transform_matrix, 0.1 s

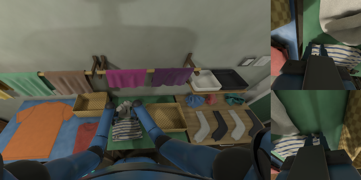R 473 -36 800, -9 0 -100, 0 -100 0, 26. L 466 158 799, -9 0 -100, -1 -100 0, 28. Base. Head -3 52. Camera 106 -4 1684, 62 -3 -78, -5 -100 0
right matrix: 0.996 0.002 -0.091 0.473 0.003 -1.000 0.004 -0.036 -0.091 -0.005 -0.996 0.800; gripper: 0.026
left matrix: 0.996 -0.007 -0.093 0.466 -0.006 -1.000 0.004 0.158 -0.093 -0.003 -0.996 0.799; gripper: 0.028
base: 0.000 0.000 0.000
head: -0.053 0.900

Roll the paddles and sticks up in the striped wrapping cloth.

right matrix: 0.996 0.002 -0.090 0.472 0.002 -1.000 0.004 -0.036 -0.090 -0.004 -0.996 0.798
left matrix: 0.996 -0.007 -0.092 0.466 -0.007 -1.000 0.004 0.158 -0.092 -0.003 -0.996 0.797
